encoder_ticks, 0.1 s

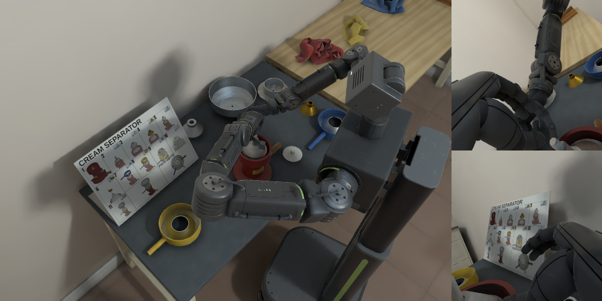R joints 55 65 -88 115 66 8 57, 463 -94 971, -1 89 -45, 96 14 25, 55, tips 13 5 104, 20 73 105, 5 73 105, -9 34 56, -18 33 50. L joints 106 39 -115 122 108 -13 -16, 403 -40 1060, 3 -37 -93, -11 92 -37, 24, tips 12 -21 105, 20 -57 105, 6 -58 105, -9 -34 55, -18 -33 50. Torso joints 760. Base. Camera 45 787 2117, 30 -52 -80, -86 -50 0
2669,2784,1048,3359,2804,2135,2699,55,13,5,104,20,73,105,5,73,105,-9,34,56,-18,33,50,3259,2493,741,3438,3281,1901,1867,24,12,-21,105,20,-57,105,6,-58,105,-9,-34,55,-18,-33,50,760,0,0,2048

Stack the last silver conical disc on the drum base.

2804,2792,923,3344,2716,2161,2817,56,13,5,104,20,74,105,5,73,105,-9,34,55,-18,33,50,3214,2518,782,3421,3328,1881,1844,52,12,-6,105,20,-73,105,6,-73,106,-9,-34,55,-17,-33,50,760,0,0,2048
